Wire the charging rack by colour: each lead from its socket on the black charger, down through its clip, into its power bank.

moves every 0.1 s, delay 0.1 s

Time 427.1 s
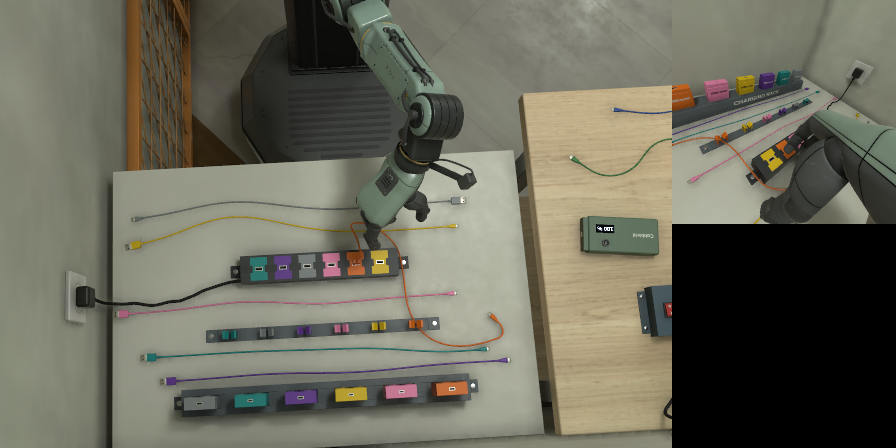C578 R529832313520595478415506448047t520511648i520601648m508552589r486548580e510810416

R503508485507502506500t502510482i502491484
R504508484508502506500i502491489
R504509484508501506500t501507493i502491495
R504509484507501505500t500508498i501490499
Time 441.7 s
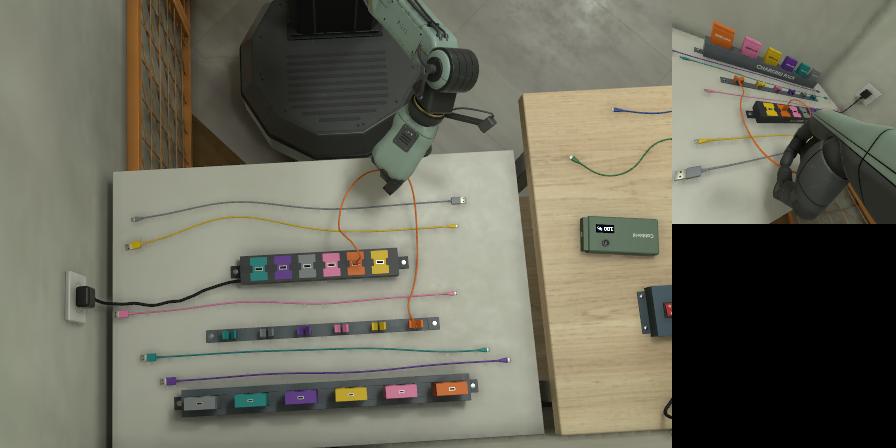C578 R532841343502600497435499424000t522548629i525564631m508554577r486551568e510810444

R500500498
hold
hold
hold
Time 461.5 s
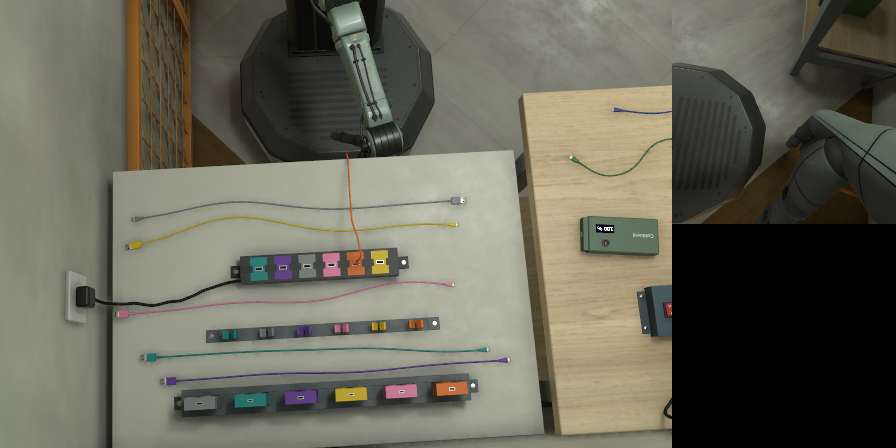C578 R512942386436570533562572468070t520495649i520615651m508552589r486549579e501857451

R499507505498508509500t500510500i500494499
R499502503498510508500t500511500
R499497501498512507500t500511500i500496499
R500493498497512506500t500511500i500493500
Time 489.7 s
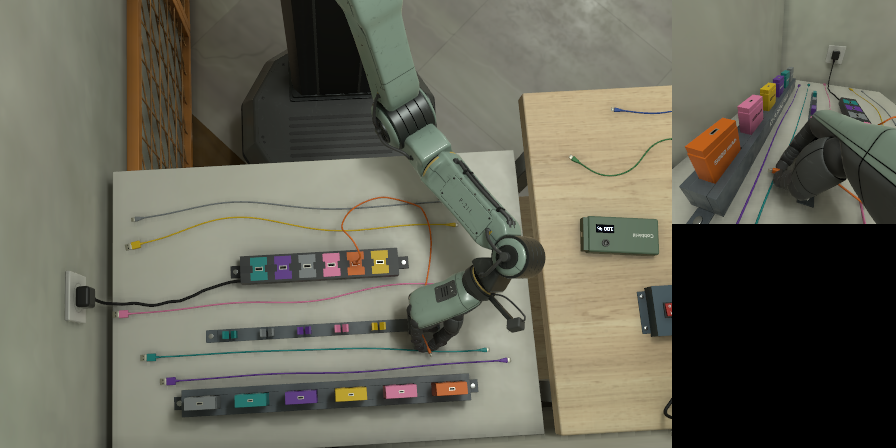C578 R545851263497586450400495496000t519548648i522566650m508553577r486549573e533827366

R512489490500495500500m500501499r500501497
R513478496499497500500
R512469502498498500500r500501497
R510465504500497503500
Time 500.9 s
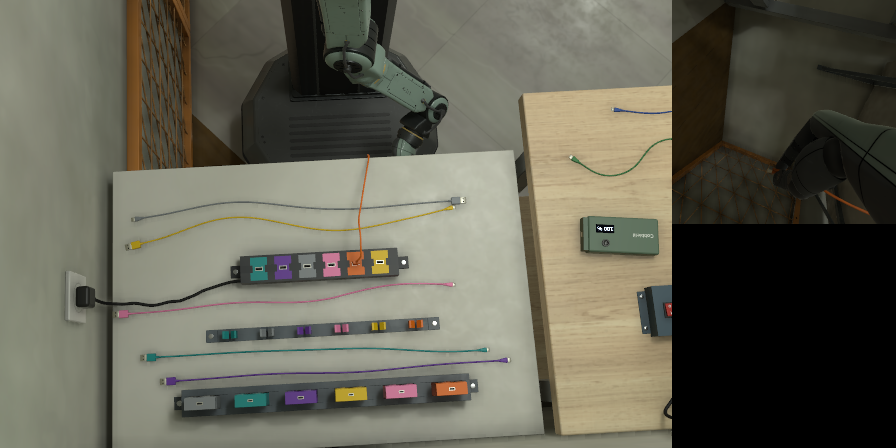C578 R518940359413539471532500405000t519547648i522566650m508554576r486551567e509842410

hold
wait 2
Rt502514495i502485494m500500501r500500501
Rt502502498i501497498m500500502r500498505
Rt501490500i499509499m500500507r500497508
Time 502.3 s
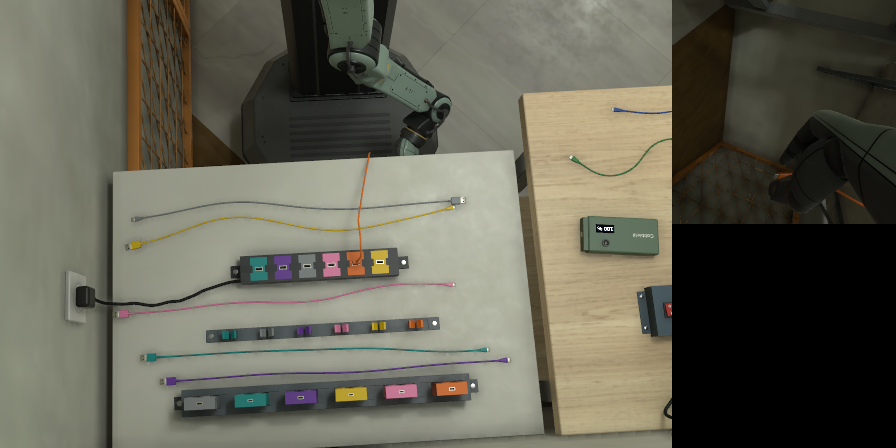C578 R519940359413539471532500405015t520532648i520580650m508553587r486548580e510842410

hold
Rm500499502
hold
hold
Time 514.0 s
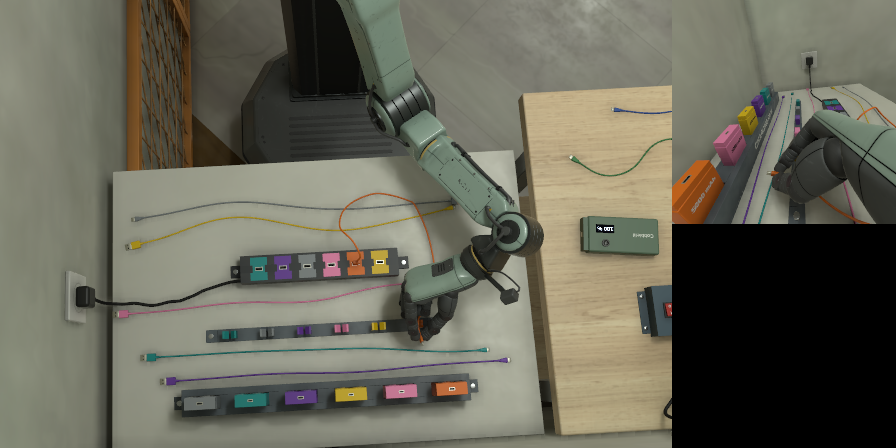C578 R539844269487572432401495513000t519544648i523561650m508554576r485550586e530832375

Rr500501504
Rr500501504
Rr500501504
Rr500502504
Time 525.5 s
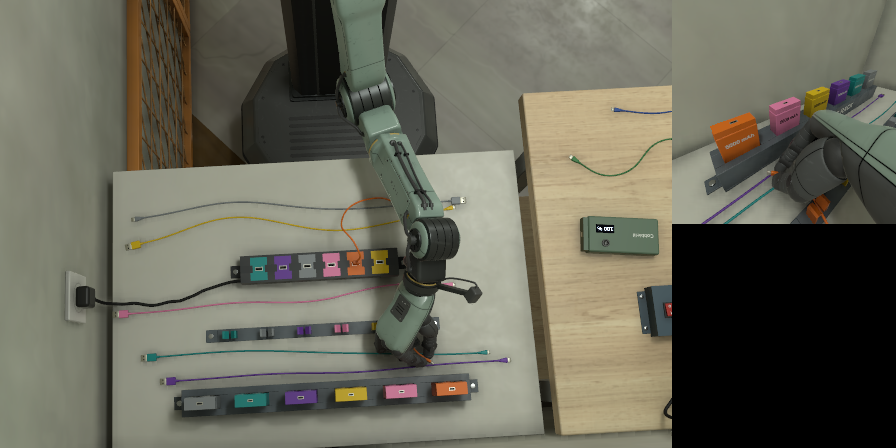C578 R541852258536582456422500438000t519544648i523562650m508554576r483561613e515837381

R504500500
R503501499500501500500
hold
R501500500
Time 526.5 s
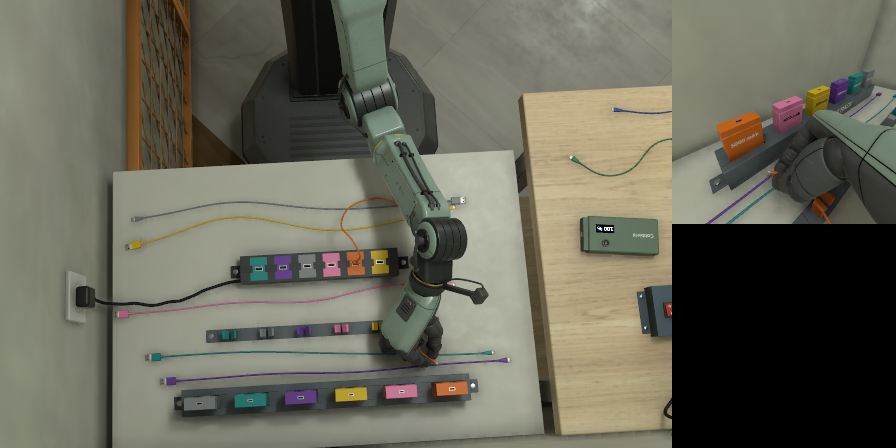C578 R544852258535582455421501439000t519544648i523562650m508554576r483561613e516837380

R513499501
R514497502499502499500
R512493503500504499500
R511488504500508500500
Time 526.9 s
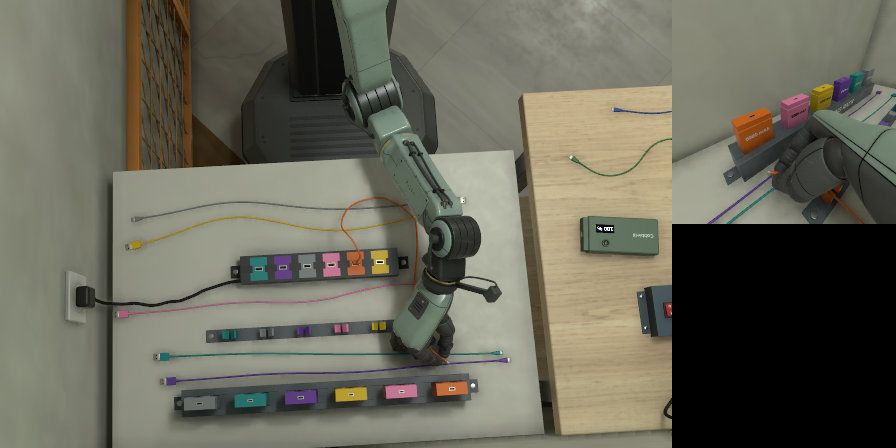C578 R550850259534582453418501442000t519544648i523562650m508554576r483561613e519836380

R510483504500511500500
R507478505500512500500
R503474504500512501500
R501470503501512503500
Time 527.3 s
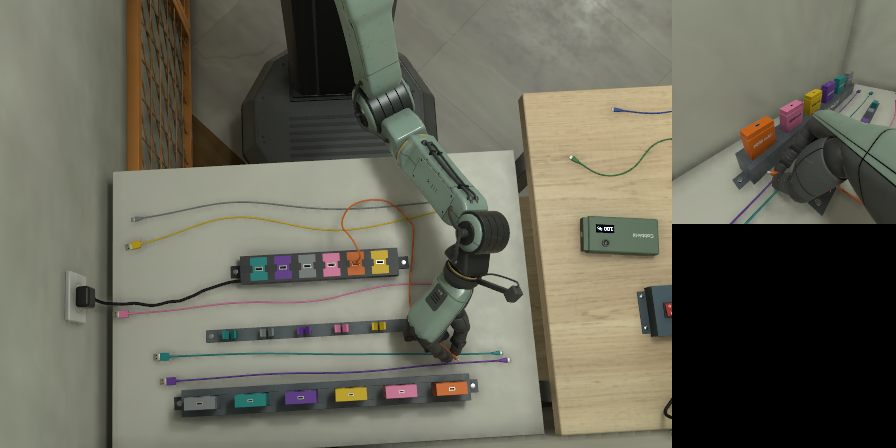C578 R552842261526581448410500455000t519544648i523562650m508554576r483561613e525833375

R500468502503509506500
R500465500506501514500
R500463498510494523500
R499462497512490527500
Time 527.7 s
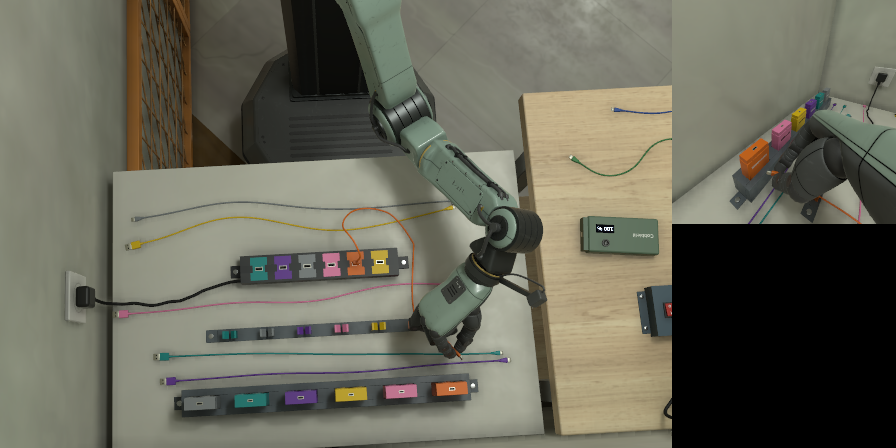C578 R552828261509587452409488462000t519544648i523562650m508554576r483561613e534826365

R500463497513489526500
R500468496511491523500
R501475496509493519500
R501486498505496511500
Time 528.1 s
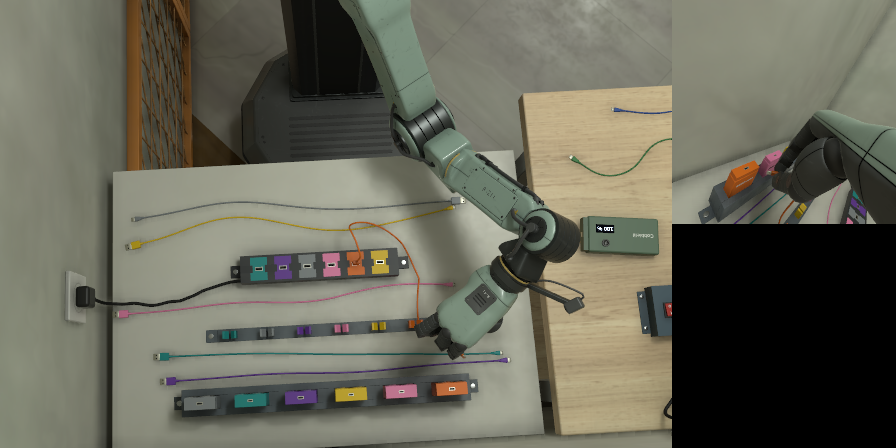C578 R550812261478592469426463443000t519544648i523562650m508554576r483561613e542819357

hold
hold
R500500500500500500500
hold
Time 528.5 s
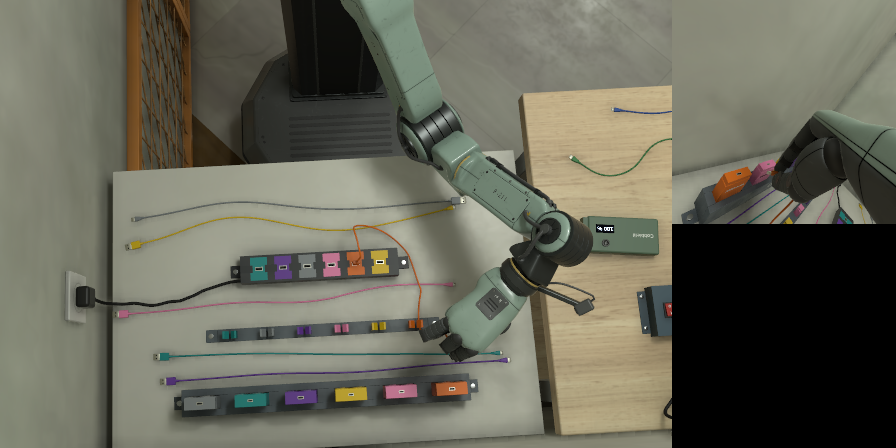C578 R550811260476592470428462442000t519544648i523562650m508554576r483561613e542818357

R501497499501499503500
R502490497504497508500
R503482494507495514500
R506475490510493520500
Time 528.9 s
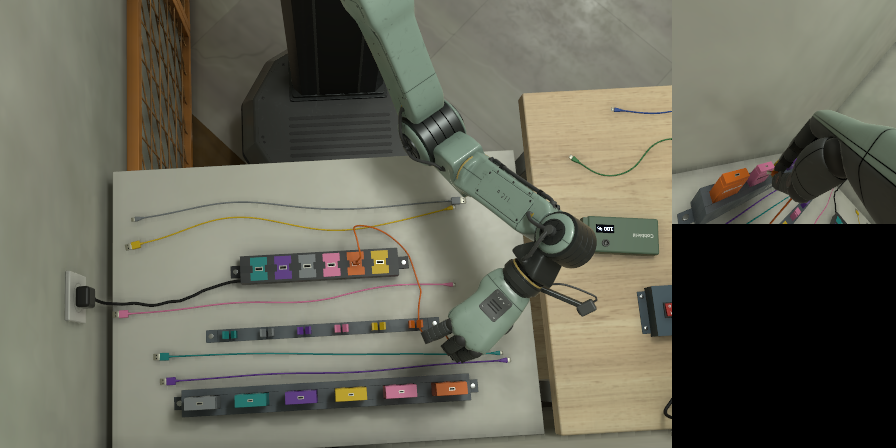C578 R551806259465590474436457437000t519544648i523562650m508554576r483561613e545815355

R507477486512491523500
R507485483513489524500
R506497481514489524500
R505510479514489523500
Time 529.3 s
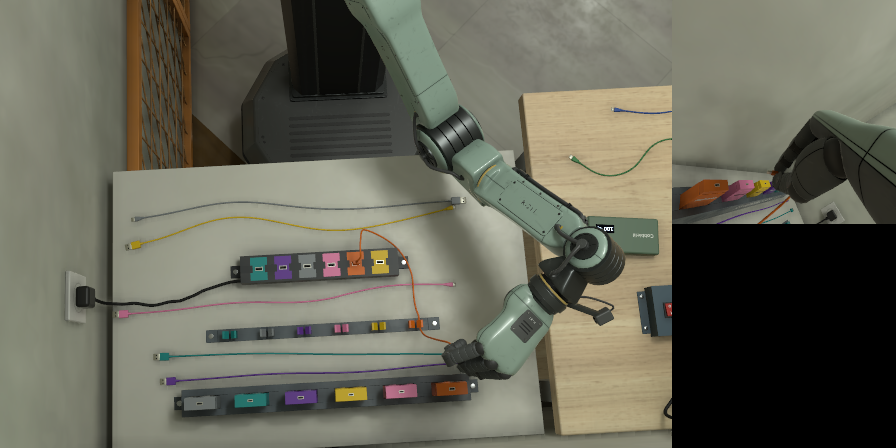C578 R552799253441579483460453421000t518544648i523562650m508554576r483561613e551807349

R504521479514489523500
R503529482515490523500
R502532487514490522500
R500533492513490520500
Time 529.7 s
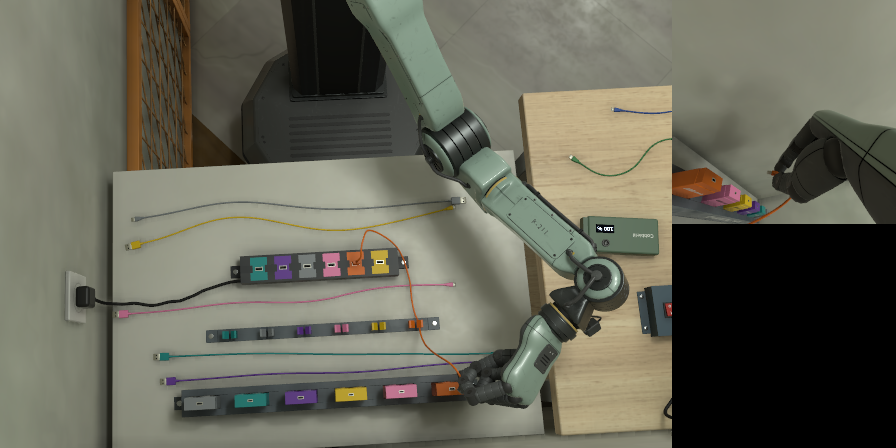C578 R553807245418556489488464407000t518544648i523562650m508554576r483561613e551805348

R499533496510493514500
R500531499505496507500
R500526500502498503500
R500519500
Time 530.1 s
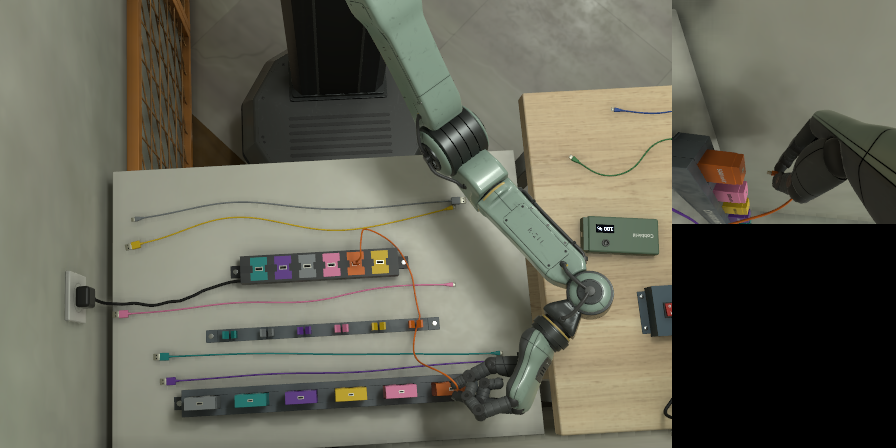C578 R553821243410542487502475403000t518544648i523562650m508554576r483561613e550808350

R500511500
hold
hold
hold
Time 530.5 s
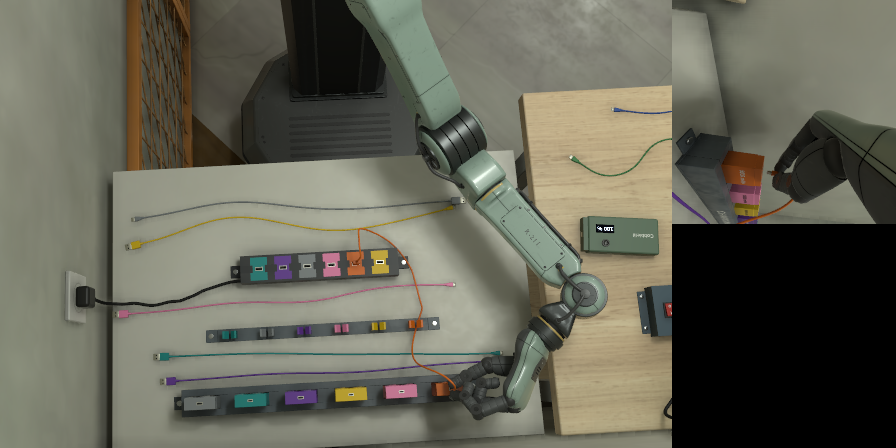C578 R553825243410541487502475403000t518544648i523562650m508554576r483561613e550808350

R500501500499500502500
R501502500498500504500
R502503500497501506500
R501503500497502506500
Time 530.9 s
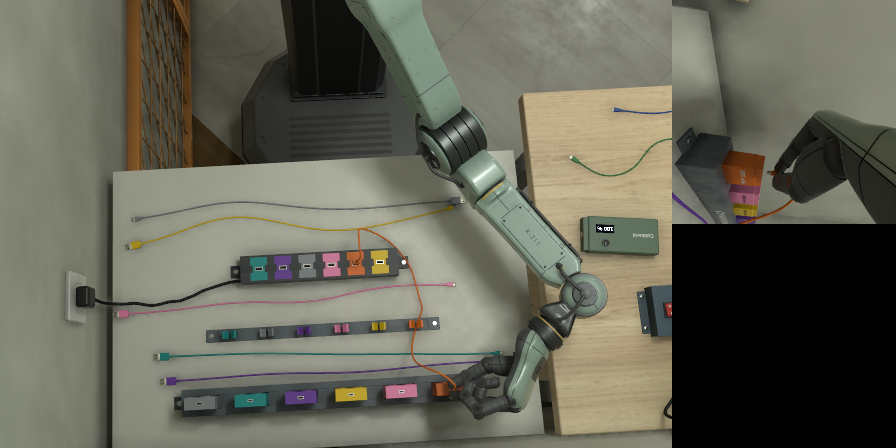C578 R553825243408536487503473404000t518544648i523562650m508554576r483561613e551807350

R500504500499501504500
R500503500
hold
hold
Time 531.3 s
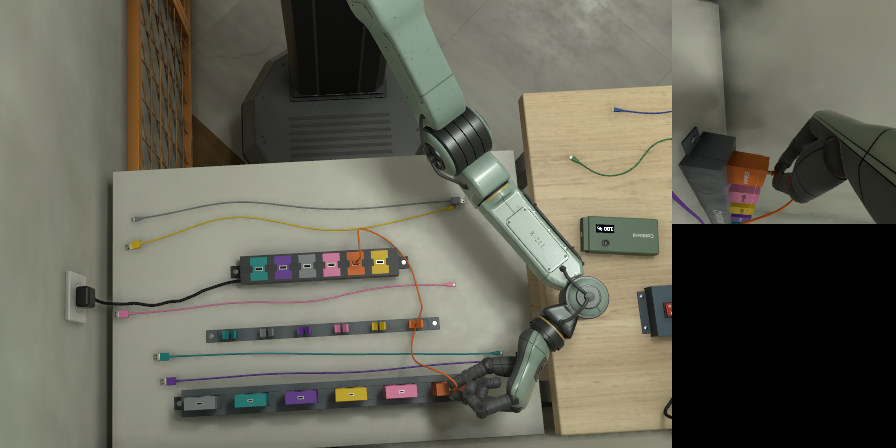C578 R553826243406532487503472404000t518544648i523562650m508554576r483561613e552806349

hold
R500501500500500501500
R499503500
hold
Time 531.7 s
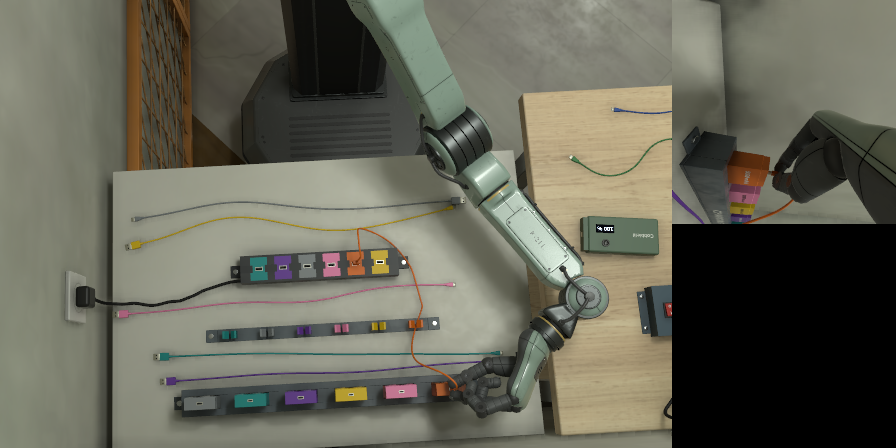C578 R553827243406531487504472404000t518544648i523562650m508554576r483561613e552806349

R500502500500501500500
R500502500
R500502500
hold
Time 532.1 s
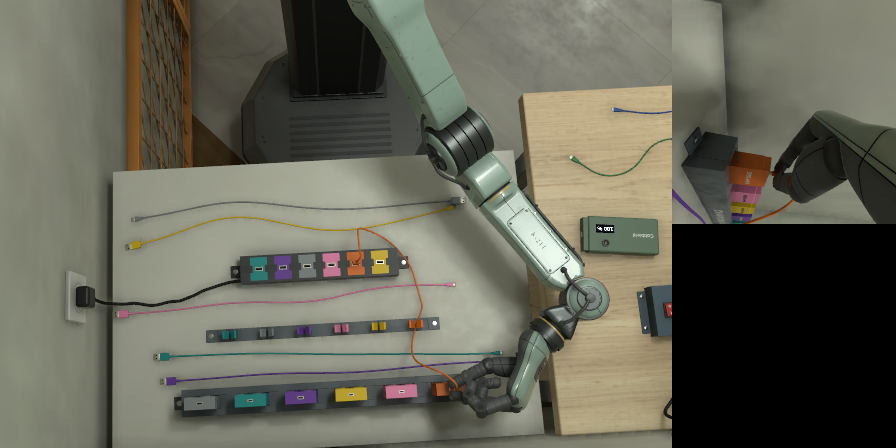C578 R553827243406531488503472404000t518544648i523562650m508554576r483561613e553805348

hold
R499503500499500500500
R499504501497500500500
R499504501497500500500
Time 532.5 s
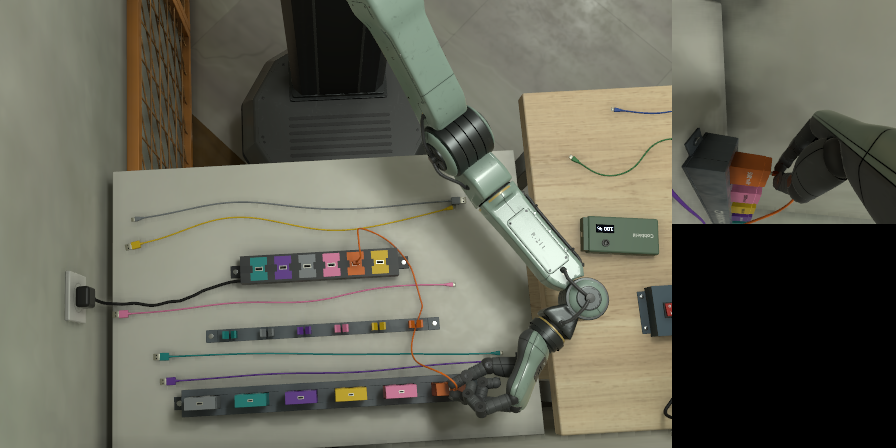C578 R553827244406531487503470405000t517544648i523562650m508554576r483561613e552805349

R500504501497500500500
R500504500
hold
hold
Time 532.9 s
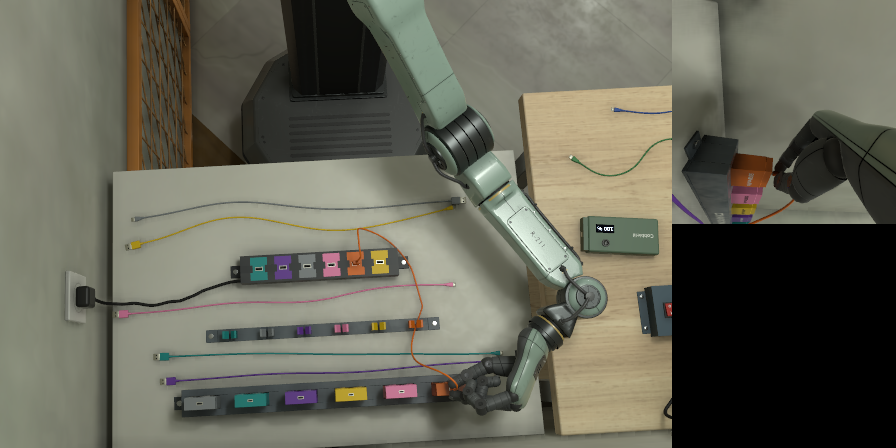C578 R553828244406531486503467406000t517545648i523562650m508554576r483561613e553805349

hold
R499505501
hold
R499506500
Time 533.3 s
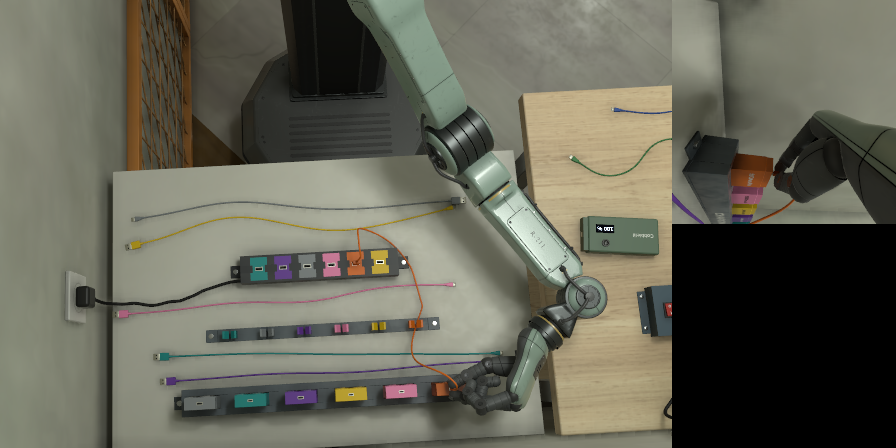C578 R553828244406531486503467406000t516546648i523563650m508554576r483561613e553805349

R499507500
hold
hold
hold
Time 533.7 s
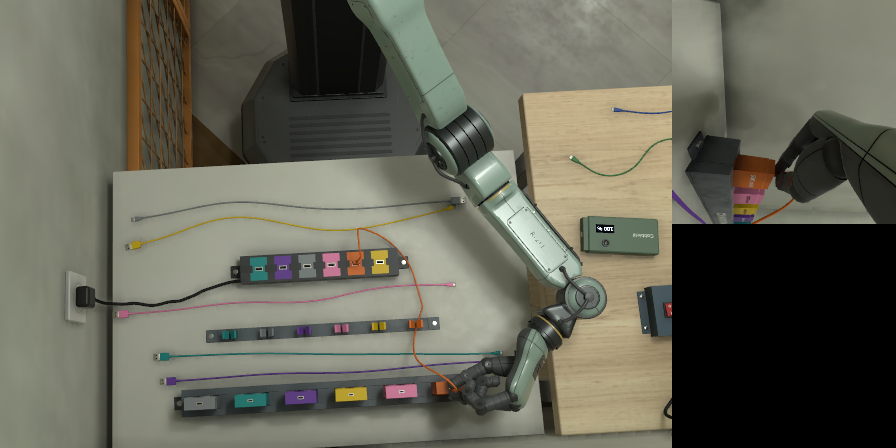C578 R553828244406531486503467406000t514547647i523563650m508554576r483561613e553805349

hold
R498506502r500500502
R498507502
Rr500500502
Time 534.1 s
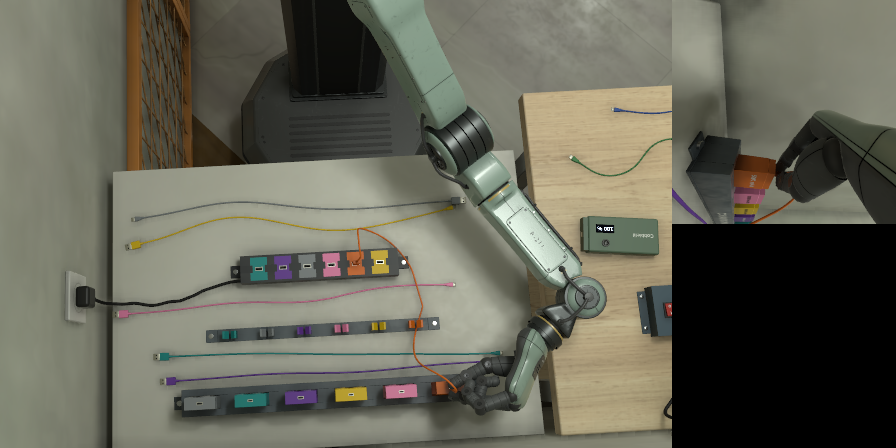C578 R553829244406532487502467406000t514547647i523563650m508554576r483561615e552805349

Rr500501502
Rr500501502
Rr500501502
R499506501500500500500
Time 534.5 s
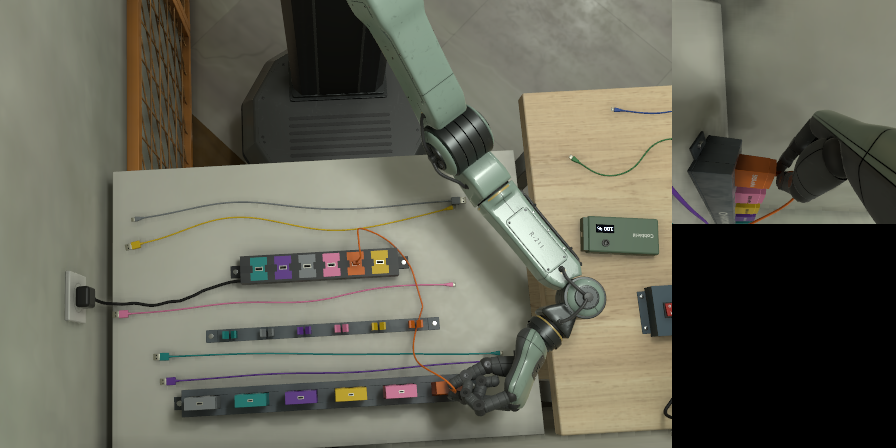C578 R553829244406532487502467406000t514547647i523563650m508554576r483562617e552805349

R499505502500499496500
R498504502500499492500
R497503501501500490500
R497503501501500491500
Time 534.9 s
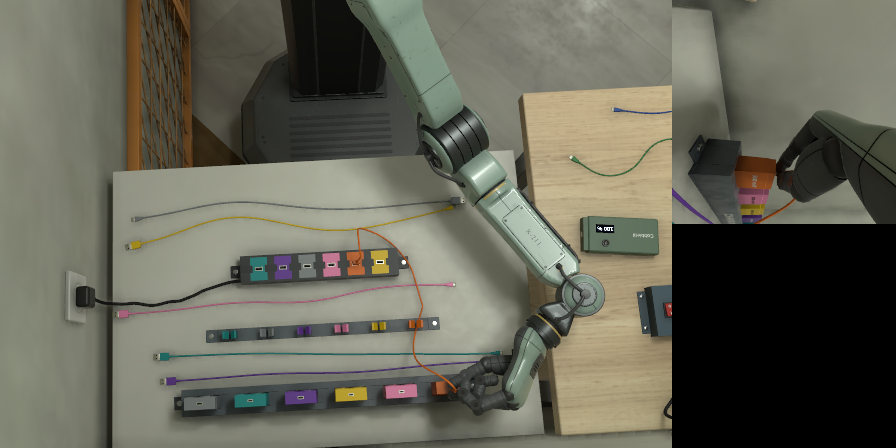C578 R553829244410541486499467406000t513548647i523563651m508554576r483562618e550808350

R499505501501500499500
R501506501500500507500
R502507501500500511500
R502507501500500510500
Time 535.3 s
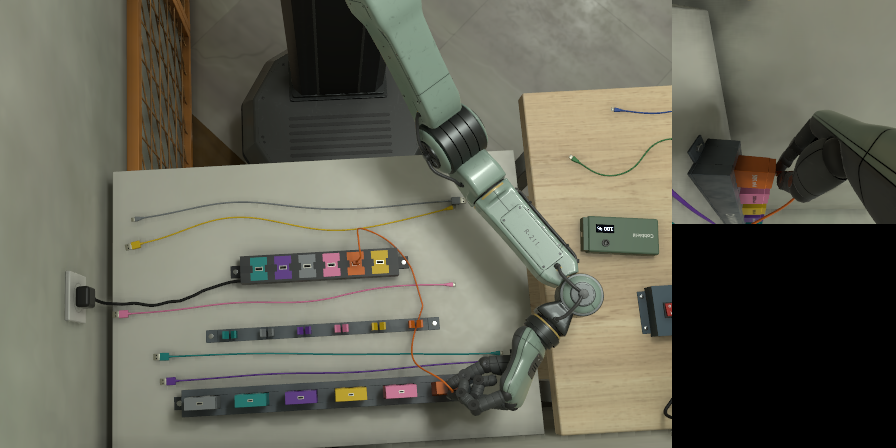C578 R553829244407534486502467406000t513548647i523563650m508554576r483562618e551807350

R501506501500500506500
hold
hold
hold
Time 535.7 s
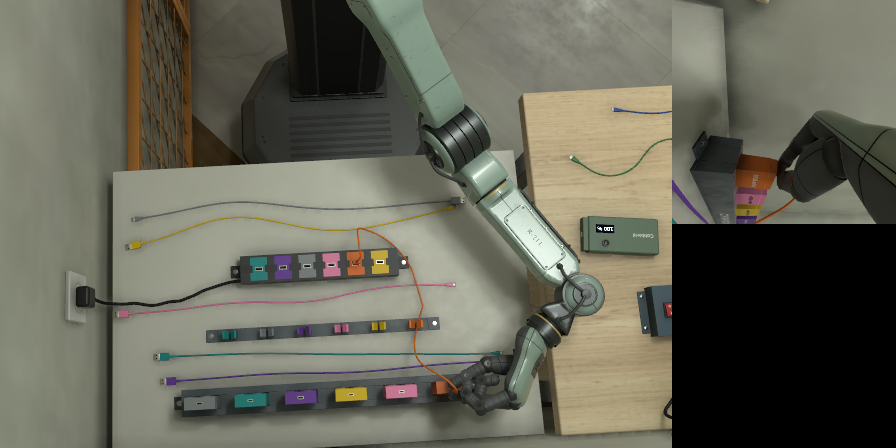C578 R553829244407532485504467406000t513548647i523563650m508554576r483562618e552807350

R498505502500502497500
R497505502500502492500
R497505502500501490500
R497504502501500492500
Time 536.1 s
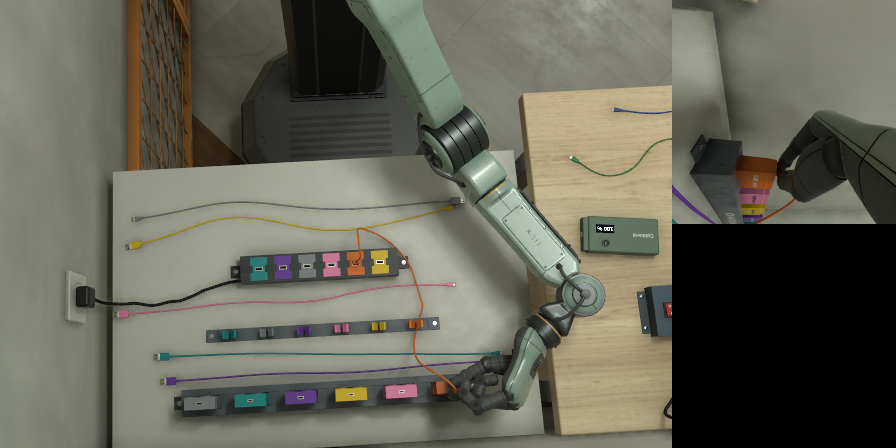C578 R553829244410542486499467406000t513549646i523564651m508554576r483562618e550808350

R498506501501500499500
R500507501500501507500
R502508501500500511500
R502508501500500510500
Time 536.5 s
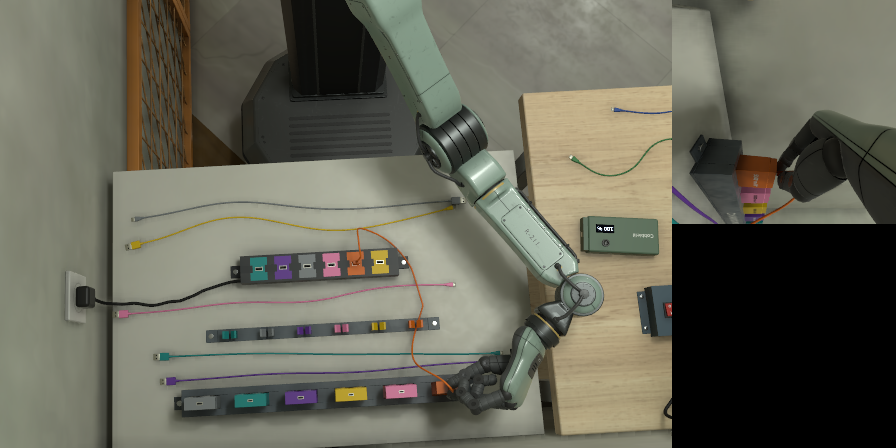C578 R553830244407534486502466406000t512549646i523564651m508554576r483562618e551807350

R500507501500500506500
hold
hold
hold
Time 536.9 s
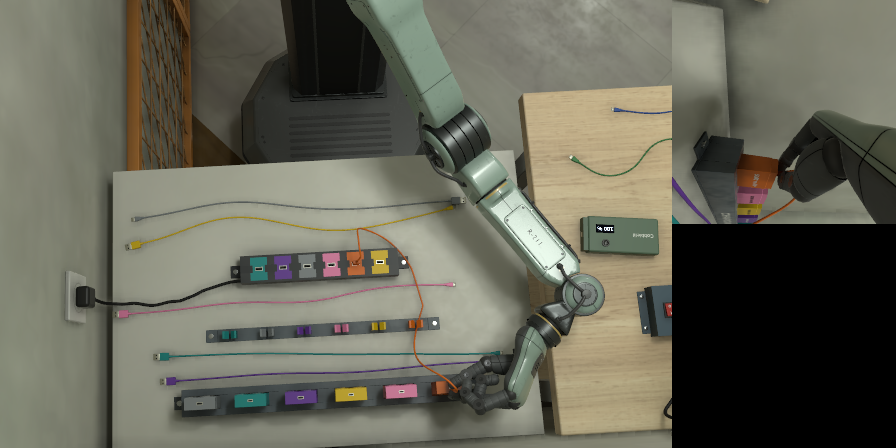C578 R553830244407533485503467406000t512549646i523564651m508554576r483562618e552807350

R499505502t505505499i501491497r500500501
R499504502t501500500i500501500r500499500
R499504501t500499500r500500499
R500502501r500500499
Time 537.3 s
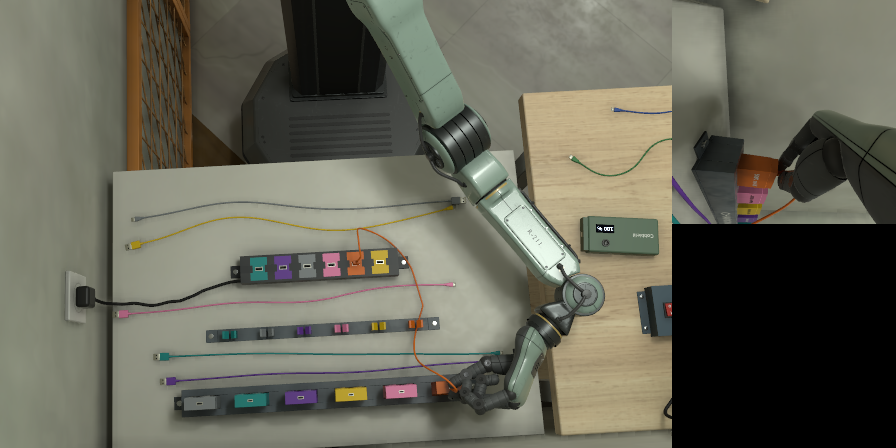C578 R553830244407533486503468405000t512548647i523566651m508554576r483562618e552807350

R502501502499501503500t501499500i500500499
R504500502t501498500i500501499m500500501r501498498
R509499502t505493501i499507499m500499506r502492485
R514496502500501502500t507487501i498511499m500500507r503487478
